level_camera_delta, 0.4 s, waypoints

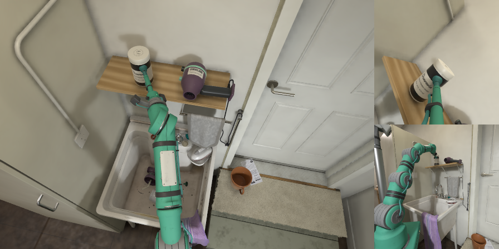R -172 681 688, -32 11 94, 51 -82 27, 0. Camera 1661, 1 85 53, 100 -1 0

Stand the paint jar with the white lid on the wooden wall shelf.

R499501501500500500500
